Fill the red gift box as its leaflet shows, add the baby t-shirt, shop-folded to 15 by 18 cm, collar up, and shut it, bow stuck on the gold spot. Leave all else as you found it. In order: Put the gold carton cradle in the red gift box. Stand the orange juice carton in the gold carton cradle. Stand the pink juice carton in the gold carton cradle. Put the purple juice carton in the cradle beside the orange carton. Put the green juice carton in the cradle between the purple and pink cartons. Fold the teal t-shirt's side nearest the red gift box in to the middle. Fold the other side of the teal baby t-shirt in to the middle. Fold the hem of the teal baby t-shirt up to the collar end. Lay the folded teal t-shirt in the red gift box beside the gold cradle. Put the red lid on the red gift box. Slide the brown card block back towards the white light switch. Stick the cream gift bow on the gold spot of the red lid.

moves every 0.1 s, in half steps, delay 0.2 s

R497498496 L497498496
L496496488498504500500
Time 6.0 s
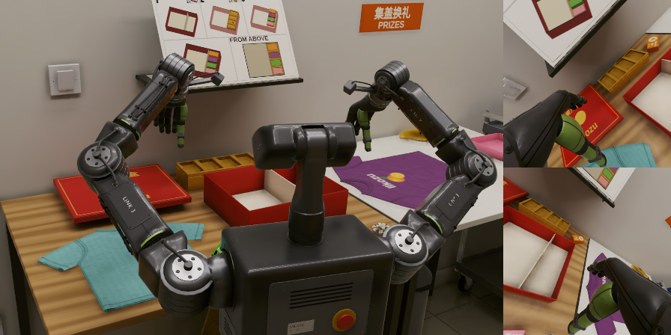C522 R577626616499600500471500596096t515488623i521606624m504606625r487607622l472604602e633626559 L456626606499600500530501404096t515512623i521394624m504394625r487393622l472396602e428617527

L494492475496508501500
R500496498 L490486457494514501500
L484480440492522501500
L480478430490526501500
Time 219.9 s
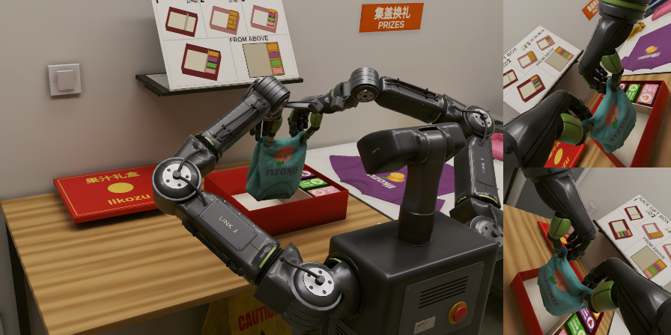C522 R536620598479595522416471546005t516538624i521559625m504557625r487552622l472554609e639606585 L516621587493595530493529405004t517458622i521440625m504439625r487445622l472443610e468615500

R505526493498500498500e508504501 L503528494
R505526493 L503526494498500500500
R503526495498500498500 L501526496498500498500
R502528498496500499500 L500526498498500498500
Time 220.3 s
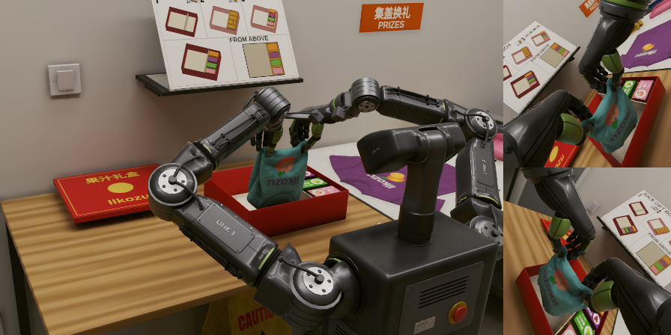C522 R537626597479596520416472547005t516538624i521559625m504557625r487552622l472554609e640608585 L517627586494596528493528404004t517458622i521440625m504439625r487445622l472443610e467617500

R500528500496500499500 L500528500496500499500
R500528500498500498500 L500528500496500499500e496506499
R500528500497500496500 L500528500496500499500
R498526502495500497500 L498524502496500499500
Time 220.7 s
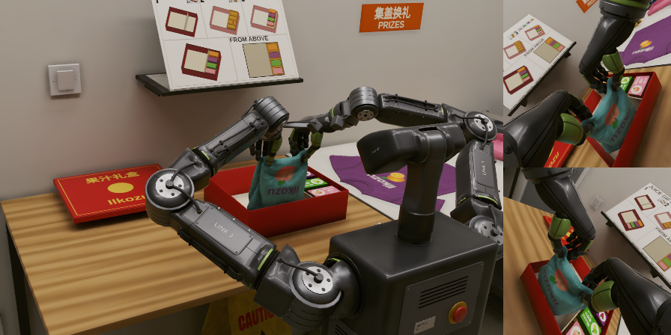C522 R537632597480596518416474547005t516538624i521559625m504557625r487552622l472554609e641610586 L517633586495596526493525404004t517458622i521440625m504439625r487445622l472443610e465620500

R497524506496500499500 L495524507495500497500
R494522513496500499500 L491522511
R492518515496500499500 L490520516496498499500
R490518518495500497500 L490518518495498497500
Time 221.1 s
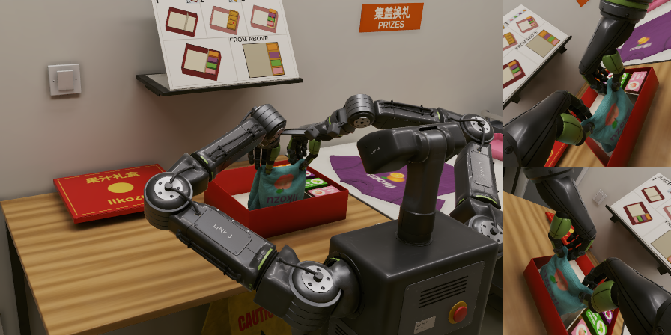C522 R536638598482597515415477548005t516538624i521559625m504557625r487552622l472554609e640612588 L516639587497597523494523403004t517458622i521440625m504439625r487445622l472443610e465622500

R490518518495500497500 L490516518495500497500
R490518518495500497500 L490518518496500499500
R490518518496500499500 L491516519496500499500
R491516519496500499500 L489516520495500497500
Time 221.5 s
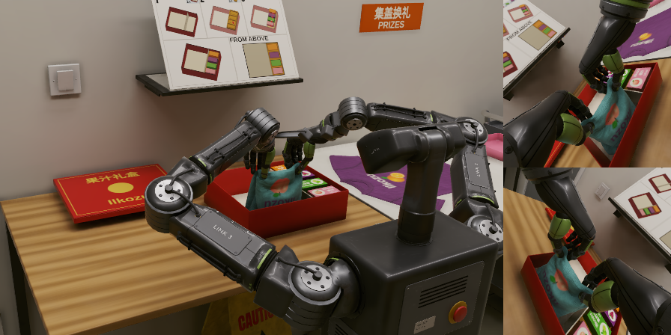C522 R534642602484598511415481549005t516538624i521559625m504557625r487552622l472554609e638615590 L514644591499598519495519402004t517458622i521440625m504439625r487445622l472443610e465624502

R491514521495500497500 L489514520495500497500
R489514522494500497500e482504502 L489514520494500497500
R489514520494500497500 L489514520494500497500
R489514520495500497500 L487514520494500497500
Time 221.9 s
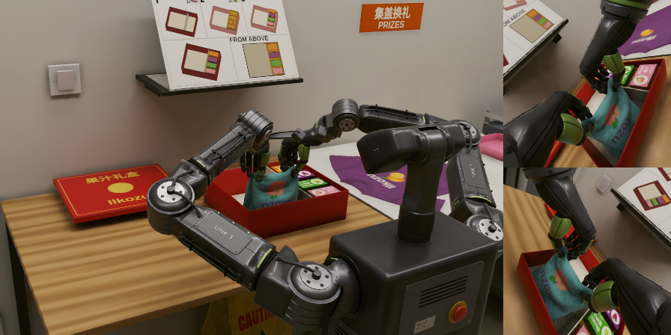C522 R531647608487599507414485550005t516538624i521558625m504557625r487552622l472554609e634617591 L511648596501599515495515401004t517458622i521440625m504439625r487445622l472443610e466627506

R489514520495500497500 L489514522495500497500
R489516522494500497500 L489514522494500497500e508504515
R489514522494500497500 L489516520494500497500e508502515
R489516520494500497500 L489514520494500497500i500510497
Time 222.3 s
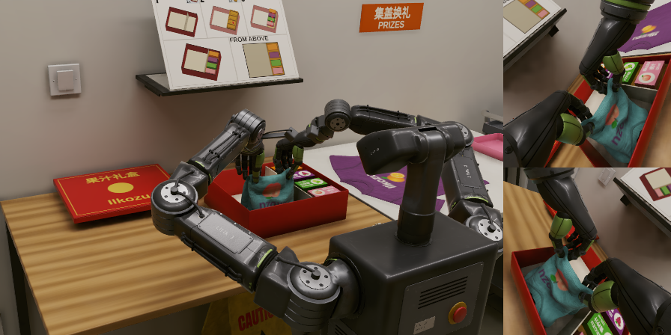C522 R529650612489599503414489550005t516538624i521558625m504557625r487552622l472554609e631618592 L509652601504599511495511401004t516458622i521440625m504439625r487445622l472443610e467629508

R491516519494500497500 L489516520494500497500
R490516518494500497500 L488514518495500497500
R493508509 L493508509m500506498
hold
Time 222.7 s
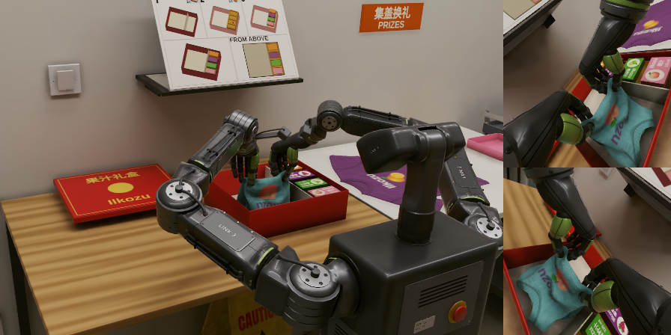C522 R527654616492600497414494551005t516538624i521558625m504557625r487552622l472554609e627621593 L506655605506600506496506400004t517458622i521440625m504439625r487445622l472443610e469630512

R502496498 L502496498500500500500
Lt501487495
Lr500501500
hold
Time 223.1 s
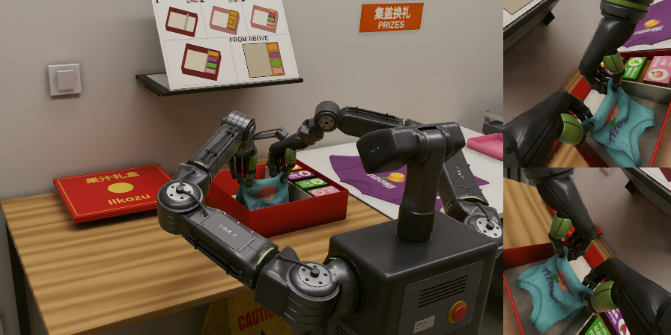C522 R526655617492600497414495551005t516538624i521558625m504557625r487552622l472554609e625622594 L506656606507600505496505400004t517458622i521440625m504440625r487445622l472443610e469631513

hold
Li499510497
hold
R498502502498500498500 L498502502498500498500l500501500
R493510511495500497500 L493510511496500499500
R490516518494500497500 L488516518494500497500t501486494m501506498
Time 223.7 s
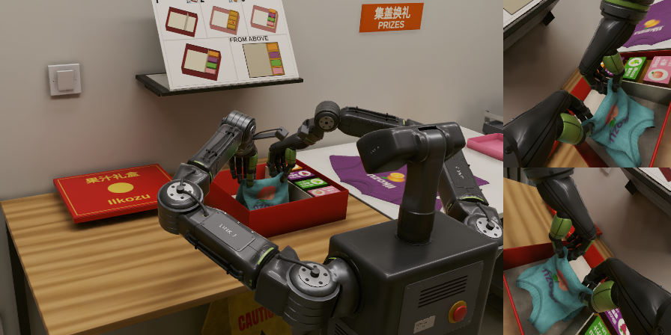C522 R526655617492600497414495551005t516538624i521558625m504557625r487552622l472554609e625622594 L506656606507600505496505400004t517459622i521440625m504440625r487446622l472443610e469631513

R489518520494500497500 L487518520494500497500
R489518520495500497500 L489518520494500497500
R488516518495500497500 L490516518494500497500i500511496
R490516518494500497500 L490516518494500497500
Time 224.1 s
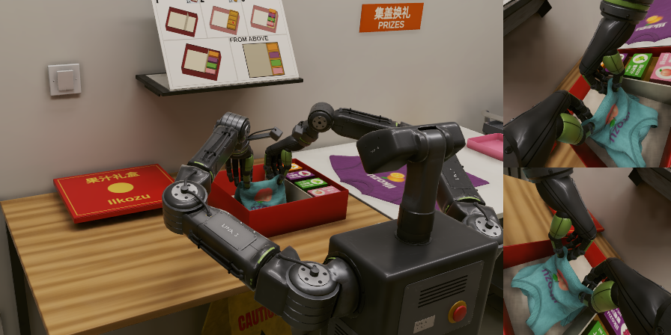C522 R523660622495600492414500551005t516538624i521558625m504557625r487552622l472554609e619625595 L503661611510600499496500400003t517459622i521440625m504440625r487446622l472444610e472633517

R490518518494500497500 L488518518494500497500
R490518518494500497500 L490520518495500497500
R490518518494500497500 L490518518495500497500
R490518518495500497500 L490516518495500497500
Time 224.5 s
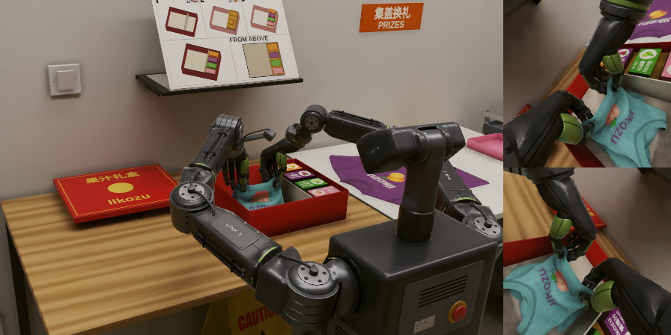C522 R521664626498599486414505551005t516537624i521558625m504557625r487552622l472554609e613628595 L501665615512599494496495400003t517459623i522441625m505440625r487446622l472444610e475635521

R488518518495500497500 L490518518494500497500
R488518518495500497500 L490518518494500497500
R490518518495500497500 L488518518495500497500
R492516515496500499500 L490516516498500498500
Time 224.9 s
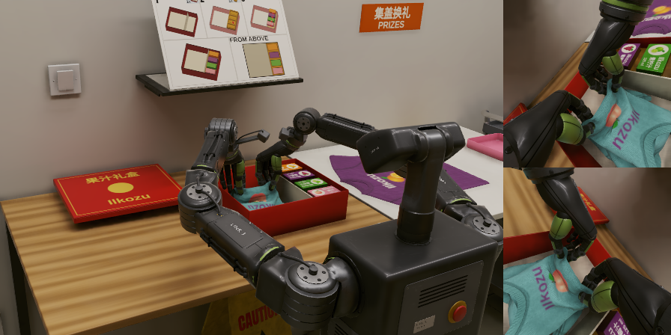C522 R518668630500598482414509550005t516537624i521558625m504557625r487552622l472554609e607631594 L498669619515598490495490401003t517459623i522441625m505440625r487446622l472444610e480637526

R493510511498500498500 L494512513498500498500
R497506506 L497506506
R498500500500500500500
hold
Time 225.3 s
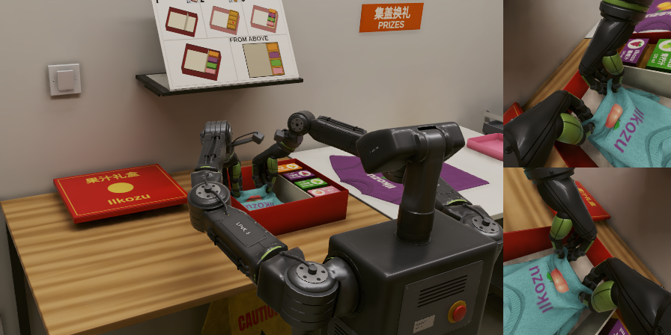C522 R517671633502598480414512550005t516537624i521558625m504557625r487552622l472554609e602633593 L497672622516598488495488401003t517459623i522441625m505440625r487446622l472444610e483638529

hold
hold
R502498500
hold
hold
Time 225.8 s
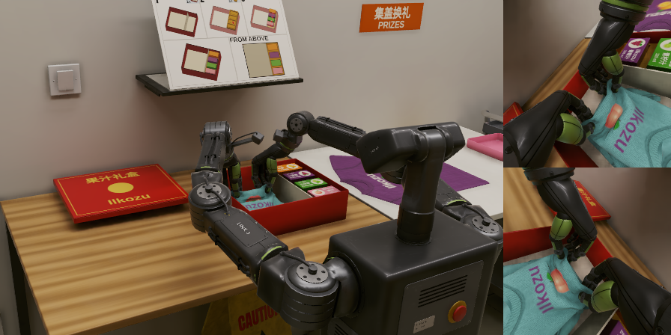C522 R517671633502598480414512550005t516537624i521558625m504557625r487552622l472554609e601633593 L496672622516598488495489401003t517459623i522441625m505440625r487446622l472444610e484638530

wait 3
R500500498 L500500500
R500502500504500501500 L498502502502500502500
R498504502509500505500 L498504502507500505500
R499506504511500507500 L496506503511500507500
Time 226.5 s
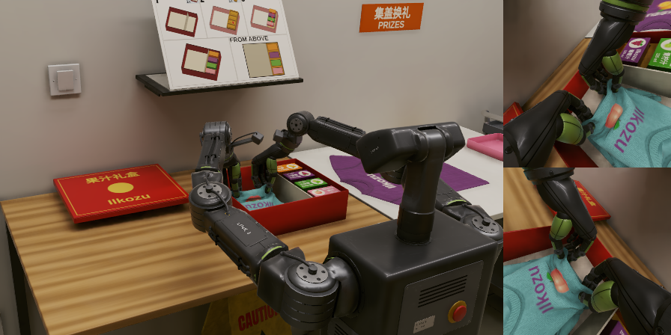C522 R516672633501598481414511550005t516537624i521558625m504557625r487552622l472554609e601634593 L496673622516598489495489401003t517459623i522441625m505440625r487446622l472444610e484639530

R498506502511500507500 L496506501511500507500
R498504498509500505500e512498502 L498504498509500505500
R500502498507500505500t499505498i500496499m500499499r500502500l500502500 L500502498509500505500t499491496i499507497m500504498r500499500l500498500e486500488
R500498498509500505500t499498500i500502500m500504500r500508500l500506500 L500500500509500505500t498503500i499500499m500499499r500493500l500494500
